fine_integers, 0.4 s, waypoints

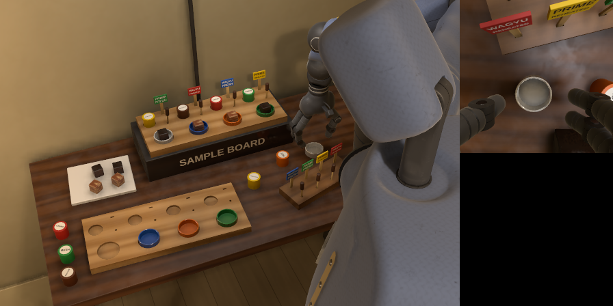R 284 -898 74, 0 0 -100, 82 57 1, 75, tips 0 -50 176, 15 48 178, -15 48 178. Base. Camera 110 559 1298, 23 -71 -66, -96 -27 -4
28352,-89755,7434,14569,27828,88,7512,0,-4970,17648,1517,4787,17813,-1517,4797,17825,0,0,0

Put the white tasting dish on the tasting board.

28103,-90365,7186,14796,27713,-45,7527,0,-4960,17648,1517,4824,17816,-1517,4818,17825,-3,-3,0
